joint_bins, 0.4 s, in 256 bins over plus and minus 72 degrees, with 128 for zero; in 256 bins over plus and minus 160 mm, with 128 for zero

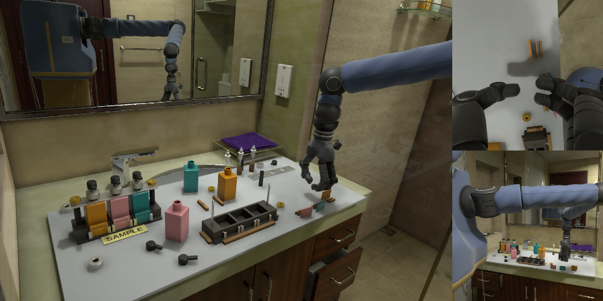R joints 110 74 -127 104 -71 0 -40, 630 -619 879, 1 -1 -100, -93 37 -1, 25, tips 0 -25 159, 15 23 160, -15 23 160. Torso joints 733. Base. Camera 192 242 1348, 67 -65 -37, -68 -73 6

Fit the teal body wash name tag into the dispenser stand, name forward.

130 134 128 141 125 123 105 42 128 128 128 128 128 128 128 128 128 129 128 128 128
